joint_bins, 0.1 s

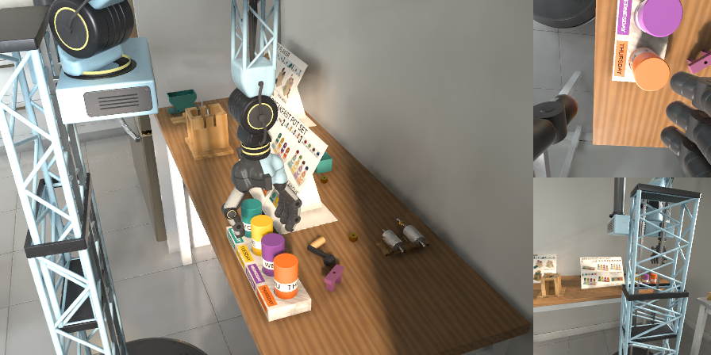R joints 39 44 -4 138 -52 -6 2, 367 -272 255, 4 1 -100, 99 14 4, 85, tips 0 -55 176, 30 52 178, 0 54 178, -30 53 178. Torso joints 874. Base. Camera 157 -1294 969, 18 85 -50, 97 -23 -3

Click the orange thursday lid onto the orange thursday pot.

done
